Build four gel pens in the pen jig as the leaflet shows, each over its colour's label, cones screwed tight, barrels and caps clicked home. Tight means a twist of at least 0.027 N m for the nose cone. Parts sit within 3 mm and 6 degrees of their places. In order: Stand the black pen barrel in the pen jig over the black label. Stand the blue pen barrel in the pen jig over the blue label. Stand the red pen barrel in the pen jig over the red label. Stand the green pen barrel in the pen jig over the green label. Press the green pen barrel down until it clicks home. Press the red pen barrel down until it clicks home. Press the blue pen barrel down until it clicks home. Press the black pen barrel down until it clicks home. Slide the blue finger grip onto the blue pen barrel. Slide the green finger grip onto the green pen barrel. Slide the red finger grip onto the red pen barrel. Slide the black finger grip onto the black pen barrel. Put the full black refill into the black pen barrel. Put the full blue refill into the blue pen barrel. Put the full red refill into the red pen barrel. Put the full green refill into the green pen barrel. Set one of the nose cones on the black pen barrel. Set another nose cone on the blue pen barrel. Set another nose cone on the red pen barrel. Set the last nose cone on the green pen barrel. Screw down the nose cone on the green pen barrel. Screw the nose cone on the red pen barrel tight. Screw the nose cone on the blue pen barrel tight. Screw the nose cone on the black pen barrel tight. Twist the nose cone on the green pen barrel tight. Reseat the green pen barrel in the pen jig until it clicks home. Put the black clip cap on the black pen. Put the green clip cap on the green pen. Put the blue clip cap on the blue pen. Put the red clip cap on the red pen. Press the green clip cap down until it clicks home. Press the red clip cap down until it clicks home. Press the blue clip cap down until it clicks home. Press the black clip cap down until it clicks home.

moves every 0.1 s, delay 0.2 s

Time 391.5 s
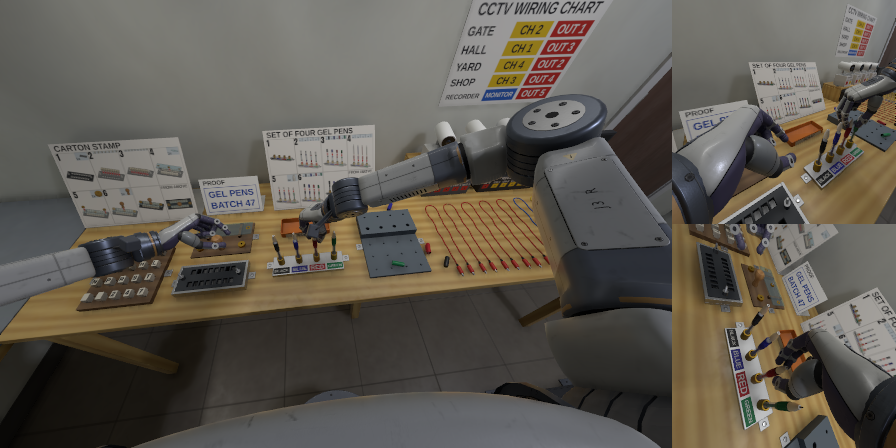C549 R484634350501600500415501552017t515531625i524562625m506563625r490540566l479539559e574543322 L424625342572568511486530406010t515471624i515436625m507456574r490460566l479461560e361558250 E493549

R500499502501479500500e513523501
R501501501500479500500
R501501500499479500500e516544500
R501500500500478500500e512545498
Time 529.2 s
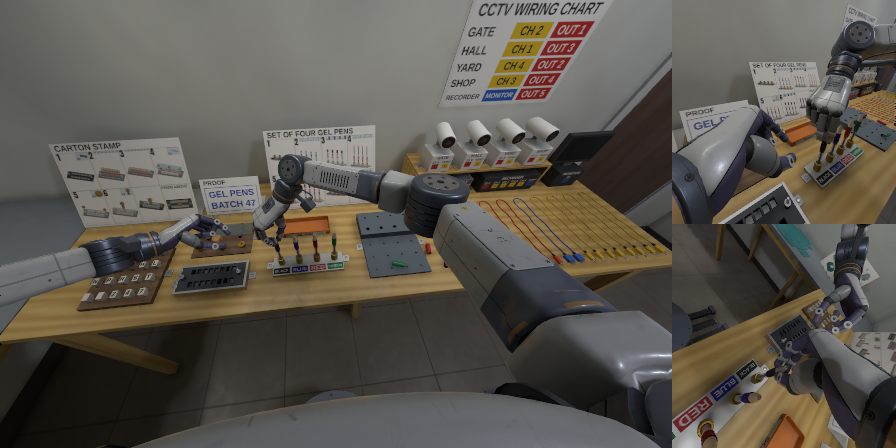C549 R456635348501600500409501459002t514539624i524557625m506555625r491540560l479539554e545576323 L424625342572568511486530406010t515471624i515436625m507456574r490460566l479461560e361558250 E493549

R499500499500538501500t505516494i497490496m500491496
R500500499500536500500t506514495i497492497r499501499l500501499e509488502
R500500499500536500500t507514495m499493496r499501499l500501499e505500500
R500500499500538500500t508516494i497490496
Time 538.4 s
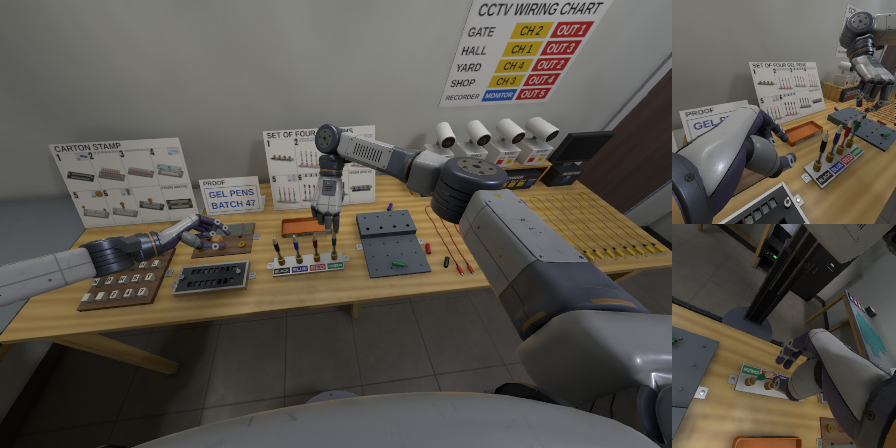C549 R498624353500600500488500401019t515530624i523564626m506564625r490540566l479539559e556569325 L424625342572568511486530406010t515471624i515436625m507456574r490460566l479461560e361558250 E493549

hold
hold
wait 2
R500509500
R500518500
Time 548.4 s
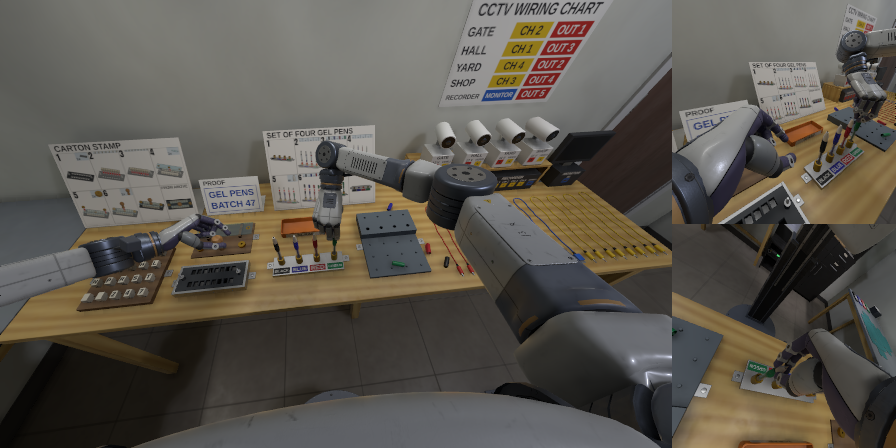C549 R499634353500600500488500401000t514539623i525557626m506551623r491540562l480539557e555572324 L424625342572568511486530406010t515471624i515436625m507456574r490460566l479461560e361558250 E493549

R500500500500531500500i497486494m500497499r499500497l500500498
R502500500500547500500e549504495
R502500500500553500500t502516494m500498499r500501498l500501498
R502499500500553500500
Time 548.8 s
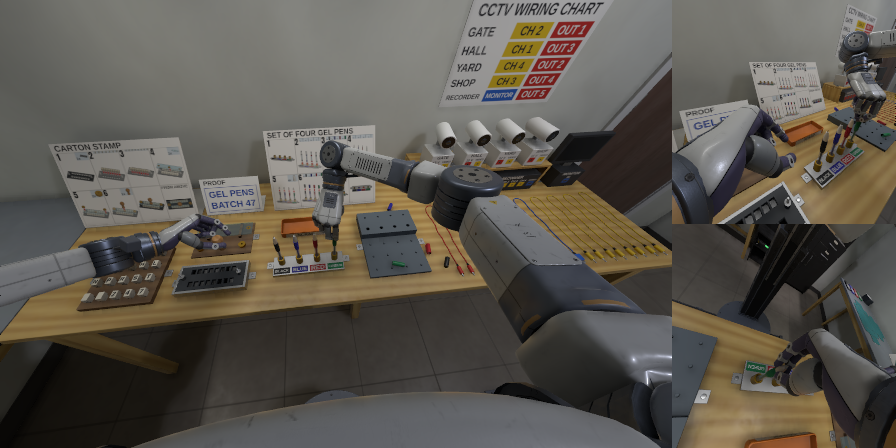C549 R499635353500600500470500405000t515539624i524557626m506550623r490540559l479539554e560574324 L424625342572568511487530406010t515471624i515436625m507456574r490460566l479461560e361558250 E493549

R500499499500554501500e553499486
R500499499501552501500t503516494r500501499l500501499
R500499499501550501500
R500500499500546501500e529484490
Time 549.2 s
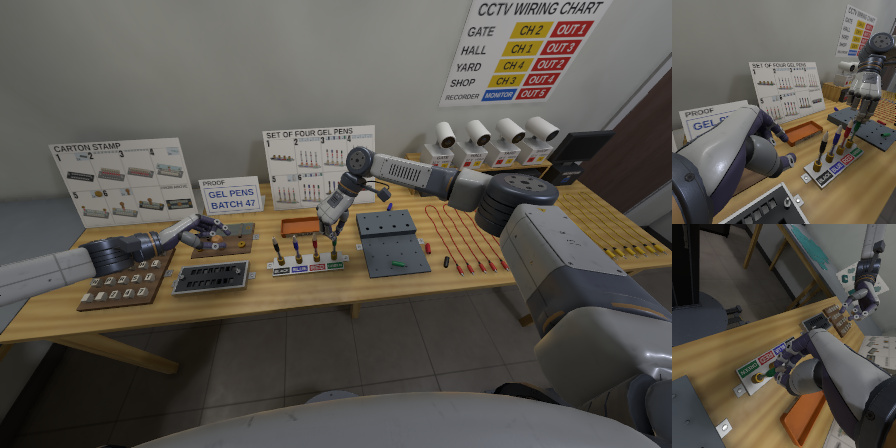C549 R499635353501600500409501458000t514539624i524556626m506550623r490541557l479540552e586573318 L424625342572568511486530406010t515471624i515436625m507456574r490460566l479461560e361558249 E493549

R500500499500541501500r500501499l500501499
R500499500501538501500
R500500499500536500500e509494496
R499500499500536500500
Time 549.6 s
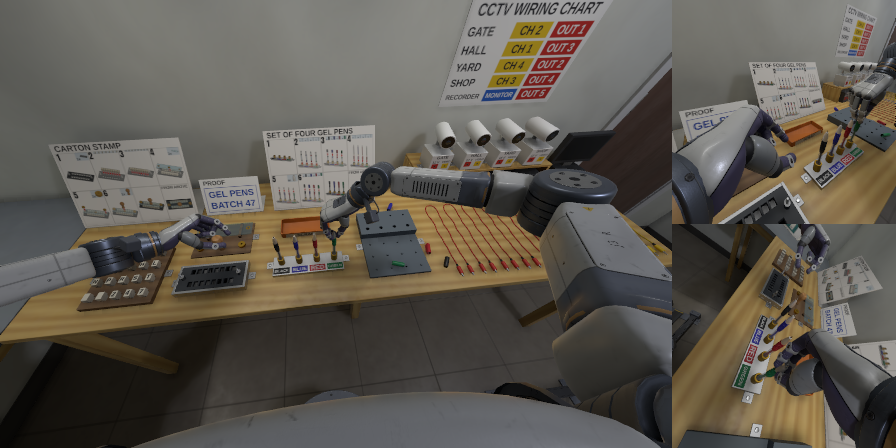C549 R499635352501600500401501512000t514539624i524556626m506550623r490542556l478541551e593568315 L424625342572568511486530406010t515471624i515436625m507456574r490460566l479461560e361558250 E493549

R500501499500536500500
R500499500500539500500i497486495m500499500r499501500
R499499500500546500500
R498500500501551500500
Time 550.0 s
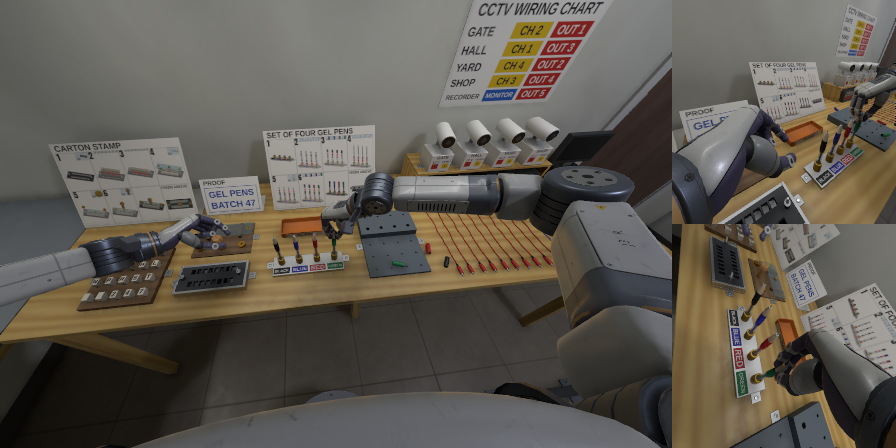C549 R499635352500600500419501559000t514539624i524556626m506550623r490542556l478542551e596568314 L424625342572568511486530406010t515471624i515436625m507456574r490460566l479461560e361558250 E493549

R498500500501553500500e466516512
R499500500500554500500
R499500501500554499500
R499501500500546499500t505516494i495486494m500497499e457515509
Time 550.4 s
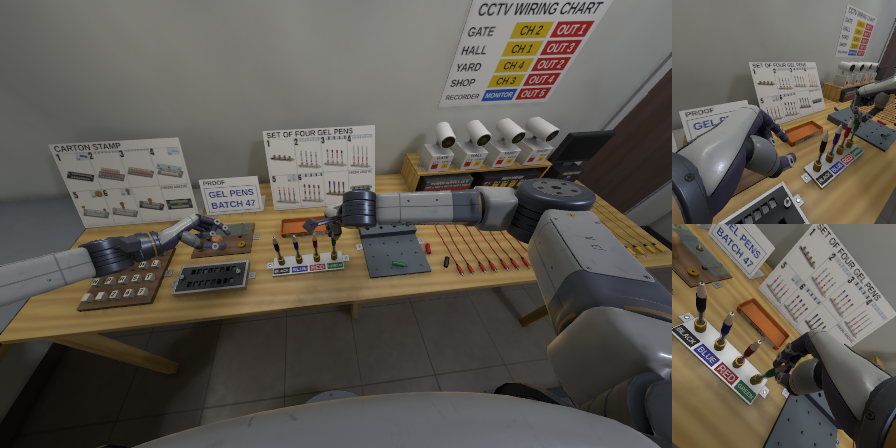C549 R499634352499600500483500598000t514539624i525555626m506551624r490543556l478542551e584576318 L424625342572568511486530406010t515471624i515436625m507456574r490460566l479461560e361558250 E493549

R499500499500527499500
R500500499
hold
R501500500499500499500
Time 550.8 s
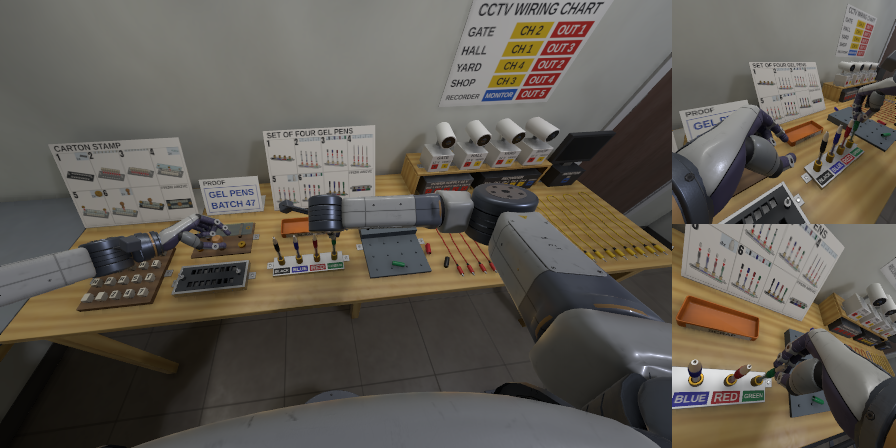C549 R499634352499600501534500594000t515539624i524557626m506551624r490543556l478542551e574580320 L424625342572568511486530406010t515471624i515436625m507456574r490460566l479461560e361558249 E493549

Ri497486494m500499499
hold
Rt503516494i497485494
hold
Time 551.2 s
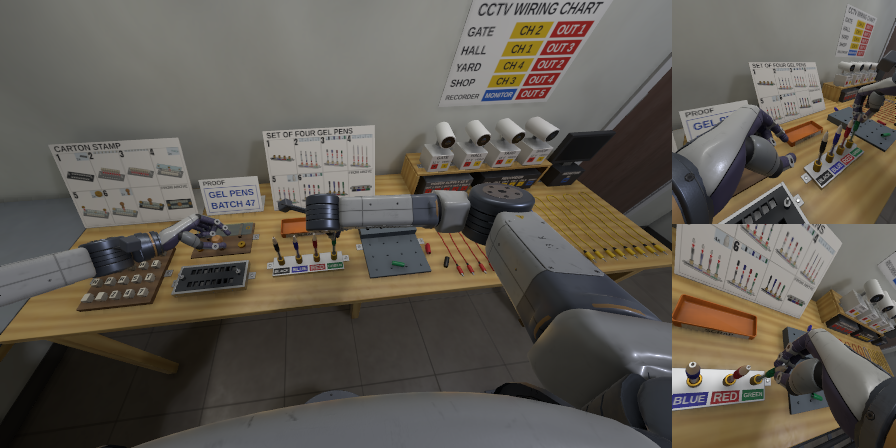C549 R499634352500600500534500594000t515539624i524557626m506551624r490543556l478542551e573580320 L424625342572568511486530406010t515471624i515436625m507456574r490460566l479461560e361558249 E493549

Ri497484493m500499500
hold
Rt502509497i497491497m500499500
Rt501501500i499500500m500499499
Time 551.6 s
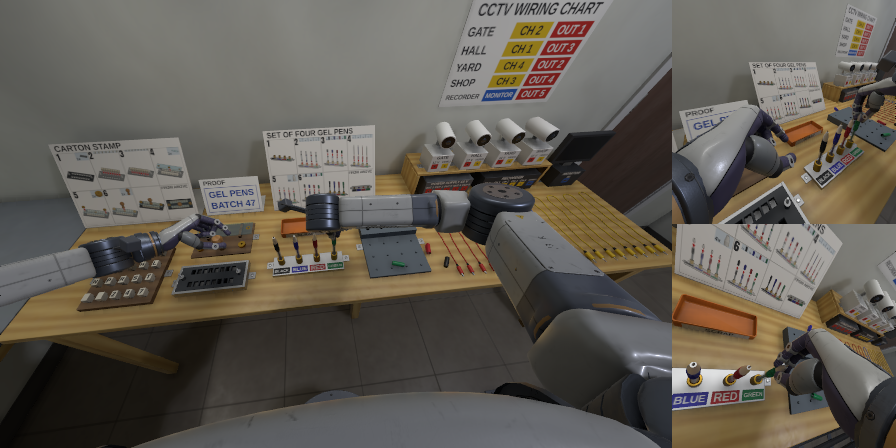C549 R499634352500600500534500594000t515539624i525556626m506551625r490543556l478542551e573580320 L424625342572568511486530406010t515471624i515436625m507456574r490460566l479461560e361558250 E493549

Rt501498500i499503500m500501499
Rt501496500i500504500m500504500
Rt500493500i500507500m500510501r500499502l500499501
Ri499505499m500512501r500497503l500499504
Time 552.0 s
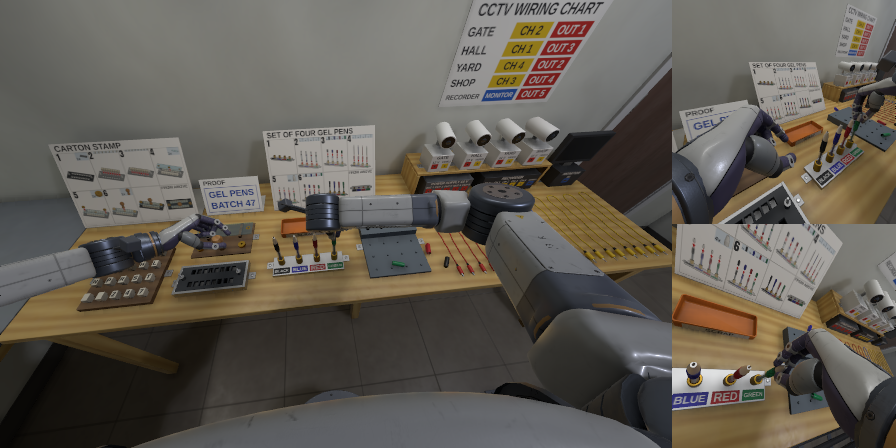C549 R499634352500600500534500594002t515538624i525558626m506552624r490543556l478542551e573580320 L424625342572568511486530406010t515471624i515436625m507456574r490460566l479461560e361558250 E493549

Rr500498506l500499503
Rt500499500i499500499m500502500r500500504l501499505
R500500500500491500500i500499500r500500503
R500500500500471500500r500500502l500500503
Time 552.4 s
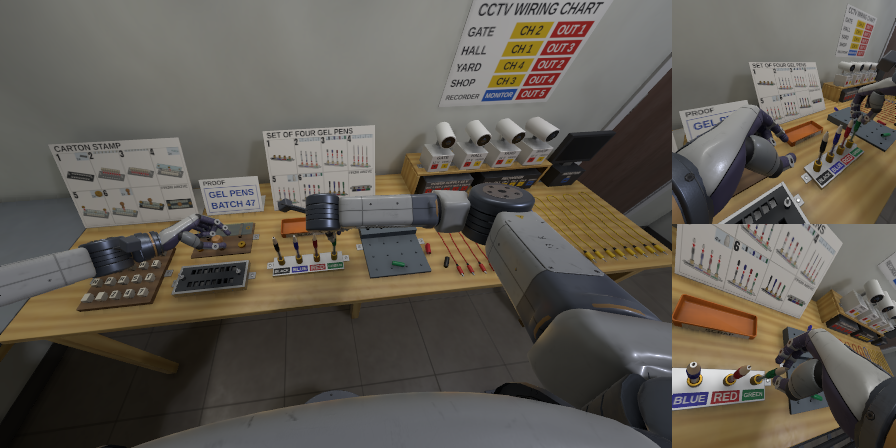C549 R499634352500600500534500594018t515531624i524564625m506564625r490540560l478541554e573580320 L424625342572568511486530406010t515471624i515436625m507456574r490460566l479461560e361558250 E493549

R501500500500455500500r500500502l500500502e540485492
R502500500500448500500i500499500r500500502
R502500500500447501500r500500502l501500501e539482488
R501500500500447501500
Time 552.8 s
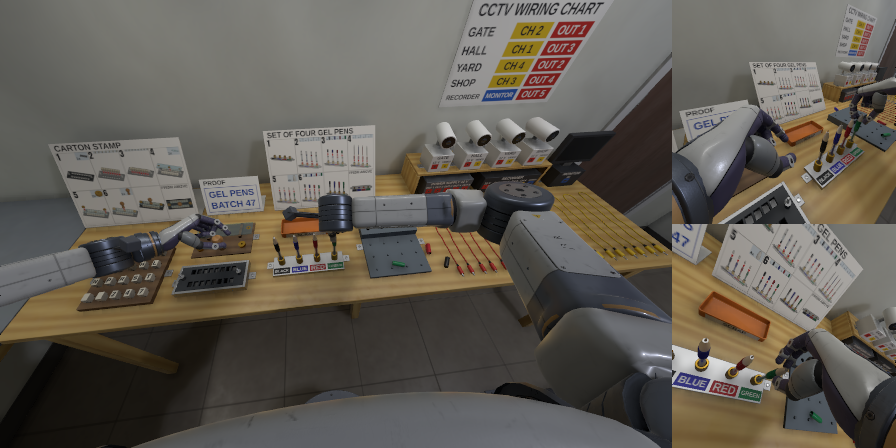C549 R499635352501600500501500600017t515531624i524563625m506563625r490541563l478540558e582577319 L424625342572568511486530406010t515471624i515436625m507456574r490460566l479461560e361558249 E493549

R500499500500450501500r500500501e523476493
R500499500500456501500l500499501
R500499501500462501500
R500500502500465501500
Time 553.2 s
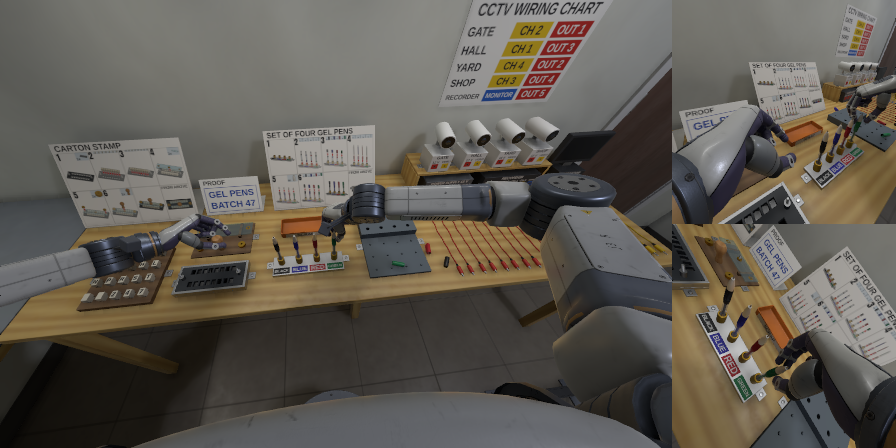C549 R499635352501600500428501570017t515531624i524563625m506563625r490541565l479540559e595567315 L424625342572568511486530406010t515471624i515436625m507456574r490460566l479461560e361558250 E493549

R501500502500466501500
R500500501500466501500
R499499501500463500500e490523502
R499500500499458500500
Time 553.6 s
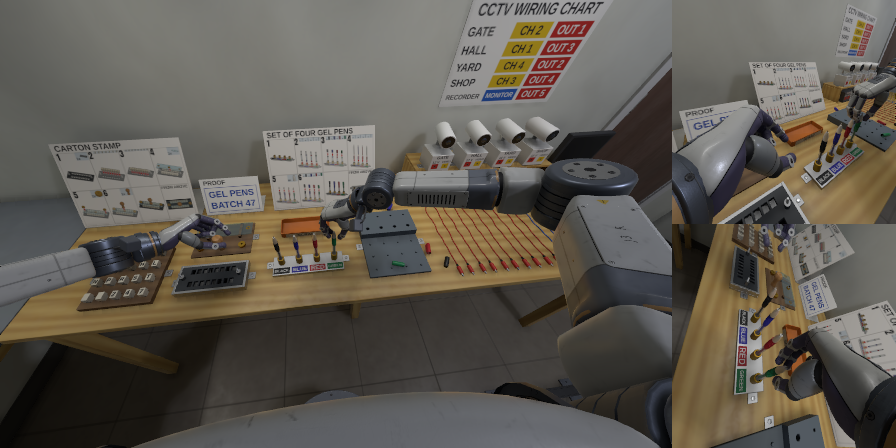C549 R499635352501600500406501533017t515531624i524563625m506563625r490541566l478539560e595564315 L424625342572568511486530406010t515471624i515436625m507456574r490460566l479461560e361558250 E493549

R500501500499454500500
R499500501500450500500
R499500501500448500500
R499500500500447500500
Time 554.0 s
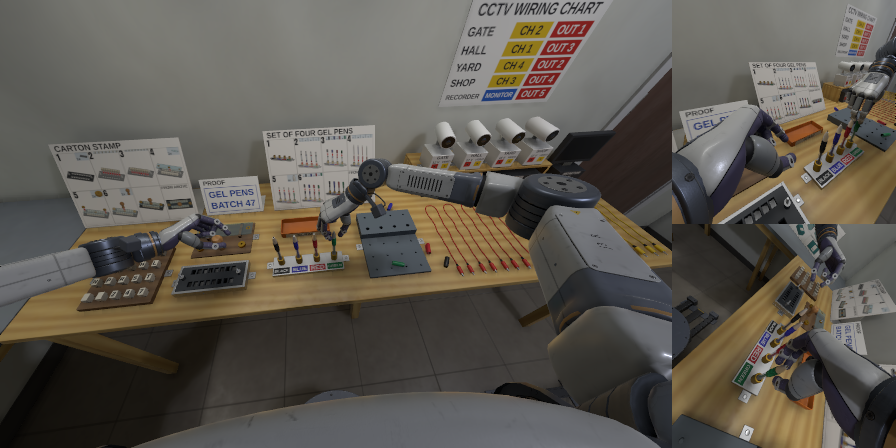C549 R499635353500600500403500477017t515531624i524563625m506563625r490541566l478539560e588573317 L424625342572568511486530406010t515471624i515436625m507456574r490460566l479461560e361558250 E493549

R499500500500452500500
R499499500500469500500
hold
hold
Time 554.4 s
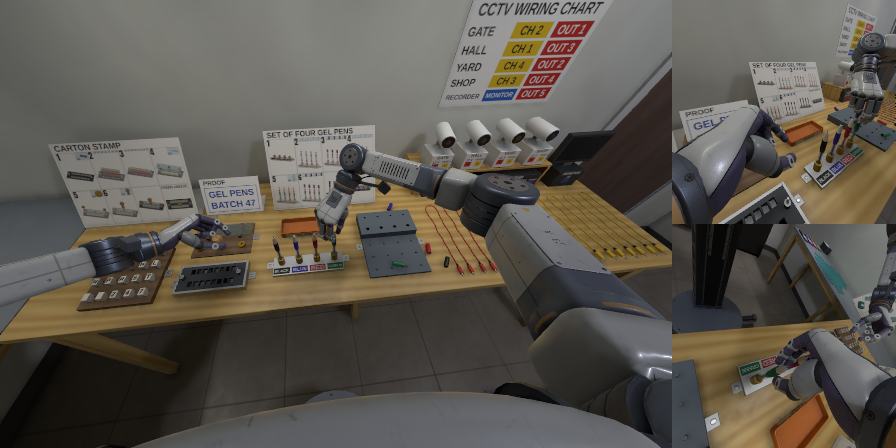C549 R499634353499600500441499419017t515531624i524563625m506563625r490541566l478539560e570576322 L424625342572568511486530406010t515471624i515436625m507456574r490460566l479461560e361558249 E493549

hold
Ri500499500
Rt500504500i500495500m500496500
hold
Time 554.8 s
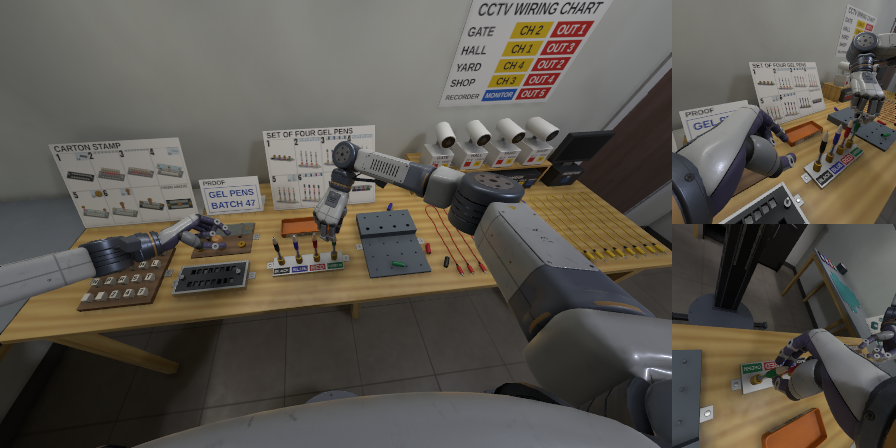C549 R499634353499600499450499413017t515531624i524563625m506563625r490541566l478539560e566576323 L424625342572568511486530406010t515471624i515436625m507456574r490460566l479461560e361558250 E493549

Rt500504500i500495500m500496500
Rt500504500i500495500m500496500
Rt500504500i500495500m500496500
Rt500499500i500494500m500496500
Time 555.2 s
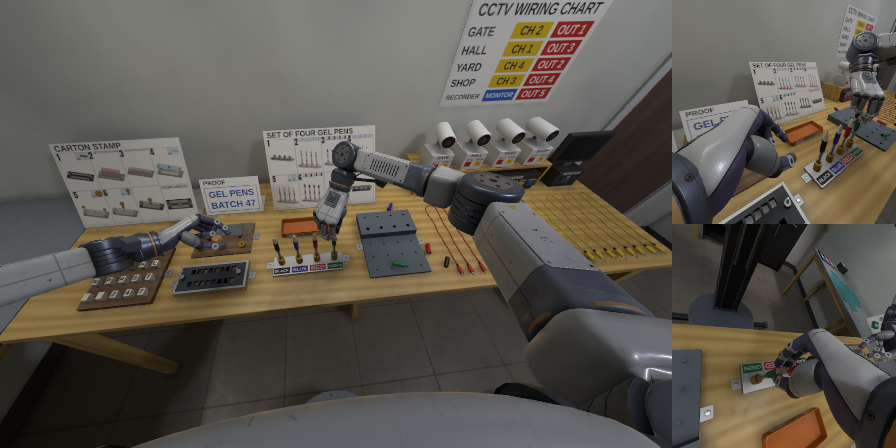C549 R499634353500600500450499414009t515535624i524558625m506559625r490541566l478539560e567575323 L424625342572568511486530406010t515471624i515436625m507456574r490460566l479461560e361558250 E493549

Rt500504498i499498499m500499499
Rt501512496i498496498m500497498r500500498l501501498
Rt502520493i498495497m500494497r500500497
Rt502513496i499496498m500495498r500500497l501501497
